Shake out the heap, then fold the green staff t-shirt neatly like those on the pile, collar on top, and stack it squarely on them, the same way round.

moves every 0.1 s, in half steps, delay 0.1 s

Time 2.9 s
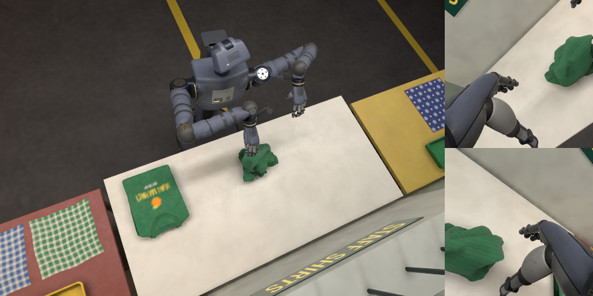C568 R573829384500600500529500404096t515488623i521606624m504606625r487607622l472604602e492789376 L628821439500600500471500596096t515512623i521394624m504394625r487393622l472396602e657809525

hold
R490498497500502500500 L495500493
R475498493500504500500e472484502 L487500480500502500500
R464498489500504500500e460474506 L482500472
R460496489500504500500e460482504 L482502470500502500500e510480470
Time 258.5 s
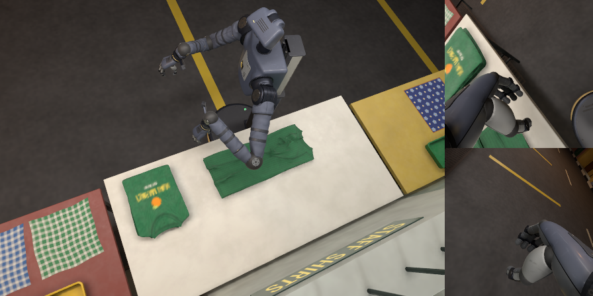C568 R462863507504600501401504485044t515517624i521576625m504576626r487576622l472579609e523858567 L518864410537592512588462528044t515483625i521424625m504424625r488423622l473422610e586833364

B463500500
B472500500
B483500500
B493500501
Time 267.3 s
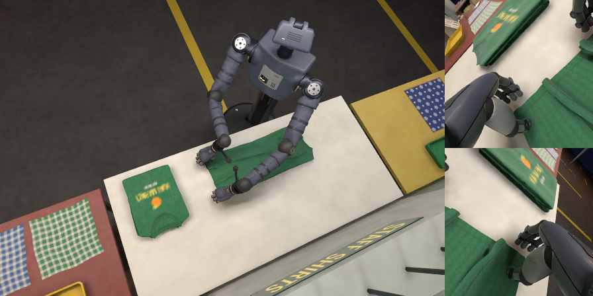C568 R519890376503600502410503456044t515517624i521576625m504576626r487576622l472579609e526854465 L541890329503600501597496524044t515483625i521424625m504424625r488423622l473422610e623837384

R502506500 L500504500
R500506500 L500504500
R500506500 L500504500
R500506500 L500504500
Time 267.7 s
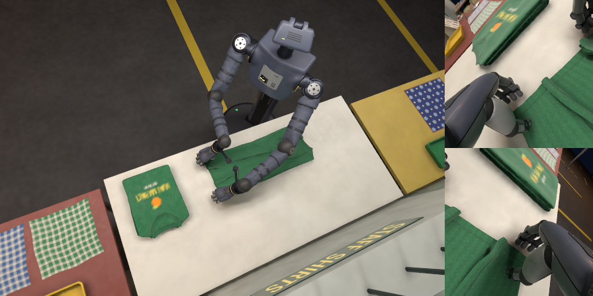C568 R519891376503600502410503456044t515517624i521576625m504576626r487576622l472579609e527854465 L541890329503600501597497524044t515483625i521424625m504424625r488423622l473422610e623837384

R500508500 L500506502
R500508502 L500508500
L500508500
R500508500500500500500 L500508500
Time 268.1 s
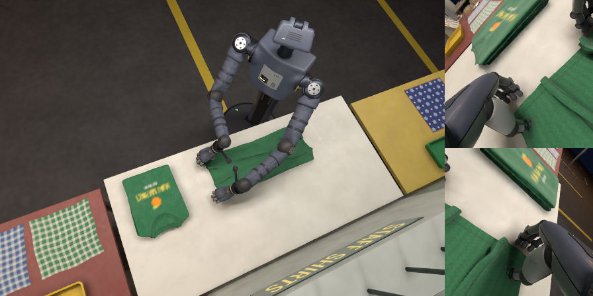C568 R519891376503600502410503456043t515518624i521576625m504576626r487576622l472579609e527854466 L541891329503600501597497524044t515483625i521424625m504424625r488423622l473422610e623837384

hold
hold
R498510500
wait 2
Rt501504500i500496500m500495500r500495500l500495500 Lt500495500i500504500m500504500r500504500l500502500
Rt500505500i500495500r500494500 Lt500494500i500505500r500505500l500503500
Ri500495500m500494500l500495500 Lm500504500r500505500
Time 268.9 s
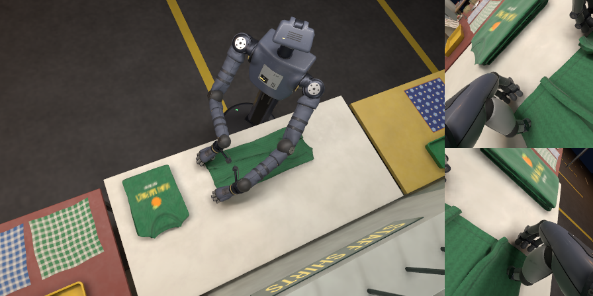C568 R520891376503600501410504456041t515518624i521574625m504574626r487574622l472577609e527854466 L541891330504600501597496524042t514482625i521425625m504426625r488425622l473423610e623837384

R498508500i500495500m500494500r500494500l500495500 Lt501495500i500505500m500504500r500505500l500503500
Rt501505500i500495500m500494500r500494500l500495500 Lt501495500i500505500m500504500r500505500l500503500
Ri500495500m500494500r500494500l500495500 L500508498t501495500i500505500m500504500r500505500
Rt501500500i500495500m500494500r500494500l500495500 Lt501494499i500505500m500504500r500505500l500503500
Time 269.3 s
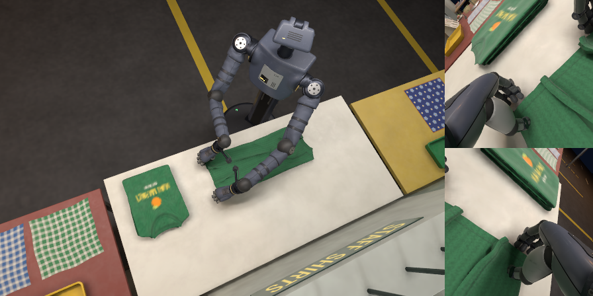C568 R520891376503600501410504456032t515520624i521568625m504567626r487566622l472570609e527854466 L541891330504600501597496524033t514479625i521432625m504431625r488432622l473427610e623837384

Ri500495500m500494500r500494500l500495500 Lt500494499i500505500m500504500r500505500l500504500
Ri500495500m500494500r500494500l501495500 Lt500494499i500505500m500504500r500505500
R498510500i500495500m500494500r500494500l501495500 Lt500495500i500505500m500504500r500505500l500505500
Ri500495500m500494500r500494500l500495500 Li500505500m500504500r500505500l500505500
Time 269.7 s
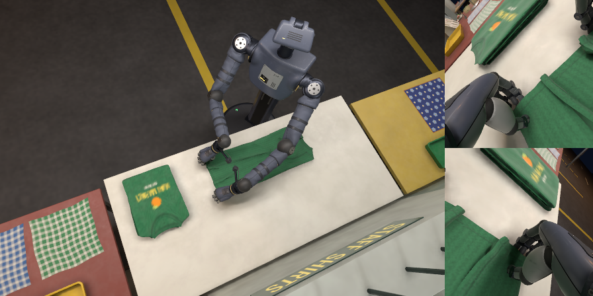C568 R520891376503600501410504456026t515519624i521562625m504560626r487559622l472564609e527854466 L541891330504600501597496524024t514476624i521437625m504436625r488438622l473430610e623837384

Ri500494500m500494499r500494499l500495500 Lt501495500i500505500m500504500r500505500l500506500
Ri500494500m500494499r500494499l500495500 L500510498t501494500i500505500m500504500r500505500l500506500
Ri500494500m500494500r500494500l500495500 Lt501493500i500506500m499504500r500505500l500506500
Ri500494500r500495500l500495500 Lt500498500i500506500m499504501r500505500l500506500
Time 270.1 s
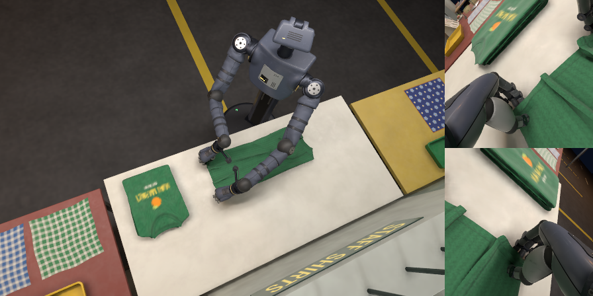C568 R520891376503600501410504456019t515520624i521555626m504552625r487551622l472558609e527854466 L541891329504600501597496524016t515473625i521444626m504441625r488444622l473438610e623837384

Ri500494499m500495500r500496500l500495500 Li500506499m500505500r500505500l500506499
Ri500493498m500496499l500495500 L500510500i500507499m500505500r500505500l500506499
Rt501517498i500492497m500496498l500494500 Lm500506500r500506500l500506500
Rt502530492i499488494m500494496r500499500 Li500505499m500506500
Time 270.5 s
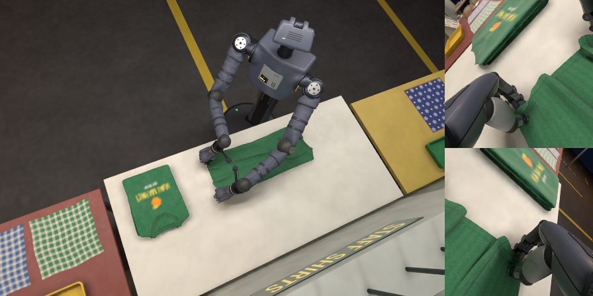C568 R520891376503600501410504456012t515520624i521547624m504547625r487548622l472551609e527854466 L541891330503600500597497524011t514474625i522450626m504446626r487451622l473446609e623837384

Rt504541486i498484492m501491495 Lm500506500l500505500
Rt504534486i498485492m501490495 Lt501494499m500502499
Lt502481495i498508496m501504497
Rt504533486i498483491 Lt504468489i497515493m501508495
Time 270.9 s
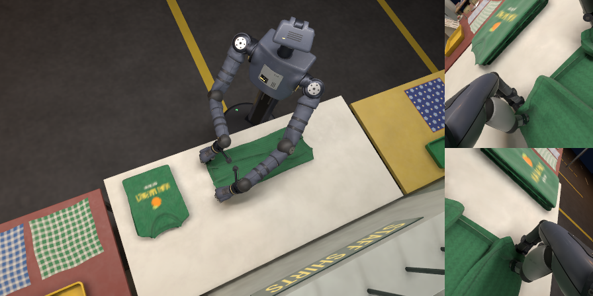C568 R520891376503600501410504456002t515529624i521546624m505547625r487547622l472549609e527854466 L541891330503600500597497524007t514473625i522452625m504449626r487453622l473450609e623837384

Rt504534486i498483491 L502510498t505461483i497518490m501510494
Rt504535486 L500510498
Lt505466484m501509495
Rt504535485 Lt505466484
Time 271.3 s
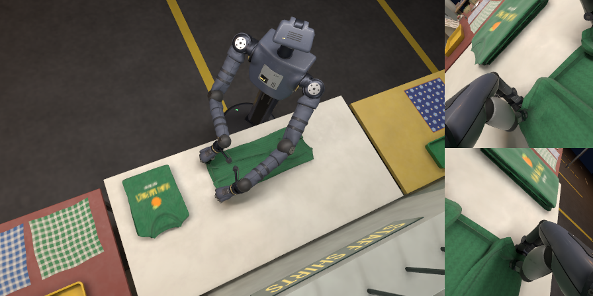C568 R520891376503600501410503456001t515530624i521546624m503547625r487547622l472549609e527854466 L541891330503600501597497524000t514466624i521452625m504450625r487453622l473451609e623837384

R496512499 Lm501510495
hold
R498510500
L500510498i497520490
hold
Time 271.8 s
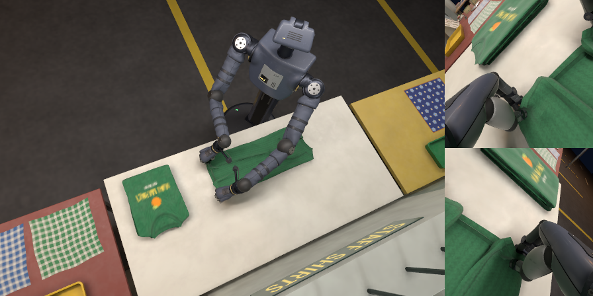C568 R520891376503600501410503456001t515530624i521546624m503547625r487547622l472549609e527854466 L541891329503600501597497524000t514466623i521451625m504451625r487453622l473451609e623837384

hold
Lt505466485m501510495
hold
Lt505466484
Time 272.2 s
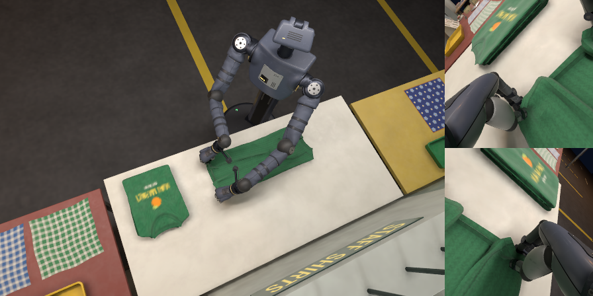C568 R520891376503600501410503456001t515530624i521546624m503547625r487547622l472549609e527854466 L541891329503600500597497524000t514466624i521451625m508451625r487453622l473451609e623837384

Lt505466484
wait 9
R496496501 L500498500
R496484501 L500486500
R496474499 L500476498
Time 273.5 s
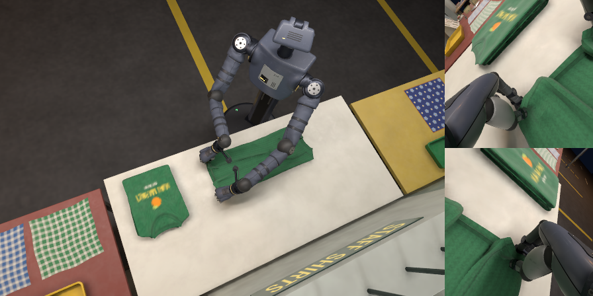C568 R519890376503600502410504456001t515530624i521546624m503547625r487547622l472549609e527854466 L541890329504600501597496524000t514465624i521451625m508451626r487453622l473451609e623837384

R498468500 L500468498
R500466502 L500466500
R500468502 L498468500
R500470500 L500468498
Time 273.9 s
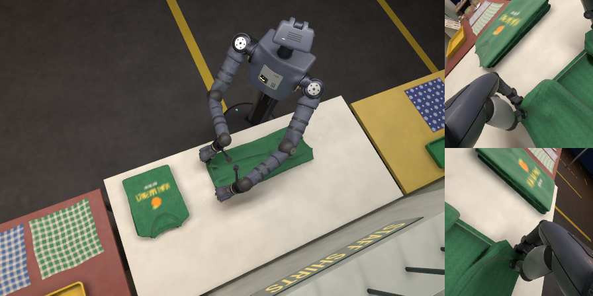C568 R519883376503600501410503456001t515530624i521546624m503547625r487547622l472549609e526852464 L541883329503600501597497524000t514465624i521451625m508451625r487453622l473451609e624836383

R498470500 L500470500
R498470500 L498470500
R498470502 L498470500
R500470500 L498470500
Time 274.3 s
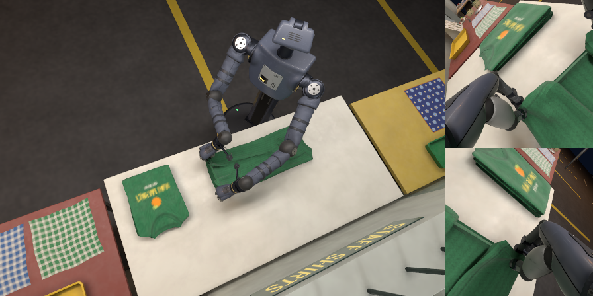C568 R519877376503600502410503456001t515530624i521546624m503547625r487547622l472549609e525850463 L541877329503600501597497524000t514465624i521451625m508451625r487453622l473451609e625834381

R500472500 L500472500
R500482500 L500482500502500500500
R500494500502500500500
hold
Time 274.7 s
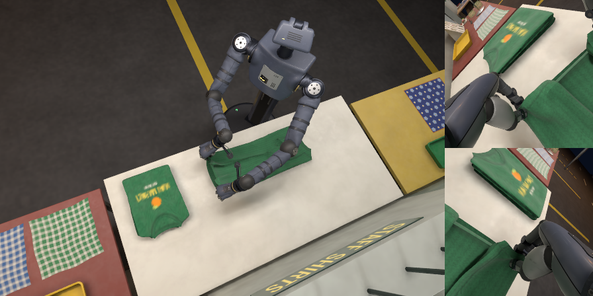C568 R519872376503600502410503456001t515530624i521546624m503547625r487547622l472549609e524849462 L541872329503600501597496524000t514465624i521451625m508451625r487453622l473451609e625832381

hold
L500500500
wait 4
R500498502 L500498500
R500488502e494488501 L500488500e502488498
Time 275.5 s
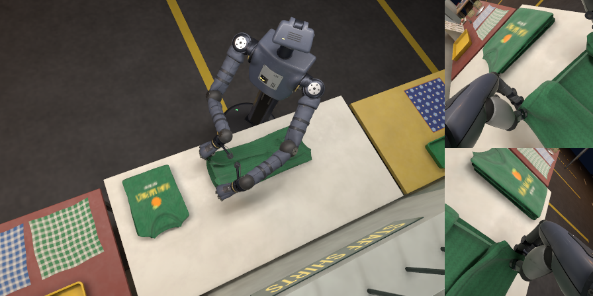C568 R519872376503600502410504456001t515530624i521546624m503547625r487547622l472549609e524849462 L541872329504600502597496524000t514465624i521451625m508451625r487453622l473451609e624832381

R500476500e494472501 L500474500e502474500
R500462500e498462500 L500462500e502462500
R500450500e500458498 L500452502e500458500
R500450500e500458498 L500450502e500458500
